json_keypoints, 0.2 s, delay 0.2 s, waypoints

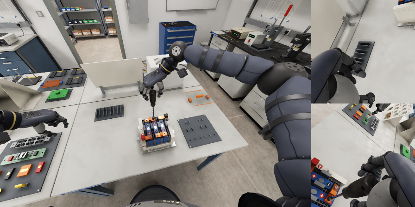R 514 -12 304, 0 0 -100, -17 99 0, 44, tips 15 17 124, 24 76 125, 6 76 126, -10 40 66, -21 39 60. L 390 400 243, 0 0 -100, -82 57 0, 19, tips 15 -23 125, 16 -70 125, 6 -43 74, -10 -40 66, -21 -39 59. Base. Camera 129 -5 676, 67 -4 -74, -5 -100 0
{"right": {"points": [513.9, -12.4, 424.3, 519.6, -43.7, 304.2, 508.7, 19.4, 304.4], "thumb": [15.0, 17.3, 124.3], "index": [24.3, 76.3, 125.4], "middle": [6.4, 76.3, 125.7], "ring": [-9.8, 40.2, 65.8], "little": [-21.1, 38.6, 59.5]}, "left": {"points": [389.2, 399.7, 363.0, 373.7, 410.9, 243.0, 405.4, 388.7, 243.1], "thumb": [15.3, -23.0, 124.6], "index": [15.5, -70.2, 125.4], "middle": [6.4, -43.2, 73.8], "ring": [-9.8, -39.9, 66.0], "little": [-21.0, -39.2, 59.4]}, "base": [0.0, 0.0, 0.000]}

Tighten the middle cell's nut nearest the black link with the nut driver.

{"right": {"points": [513.8, -11.2, 424.1, 533.3, -37.6, 304.3, 494.9, 13.8, 303.9], "thumb": [15.1, 17.6, 124.3], "ring": [-9.8, 40.1, 65.7], "little": [-20.8, 38.7, 59.7]}, "left": {"points": [389.6, 400.1, 362.8, 374.1, 411.2, 242.7, 405.7, 389.0, 242.8], "thumb": [15.7, -23.3, 124.6], "index": [15.4, -69.9, 125.4], "middle": [6.4, -43.7, 73.9], "ring": [-9.9, -39.8, 66.0], "little": [-20.7, -39.2, 59.4]}, "base": [0.1, 0.0, 0.000]}
